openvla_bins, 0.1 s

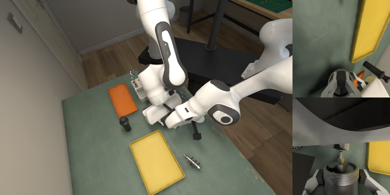R 113 107 743, 44 84 33, -81 53 -25, 62. L 147 136 705, -43 64 64, -80 6 -60, 0. Camera 727, -12 -57 -81

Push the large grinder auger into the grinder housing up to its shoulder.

128 128 128 128 128 128 167 127 126 130 128 128 128 0
